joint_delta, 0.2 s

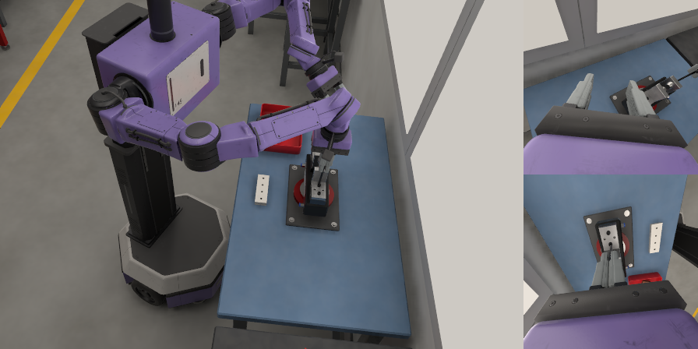R joints 101 11 88 64 -41 -117 -21, 574 -20 1069, 0 0 -100, -91 -41 1, 4. L joints 107 74 76 135 30 65 46, 532 204 1085, 80 -18 -58, -21 -98 0, 60. Torso joints 773. Base. Camera 761 -841 1980, -26 59 -76, 87 48 7

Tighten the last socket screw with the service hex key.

R449493583492459433161496 B500500500
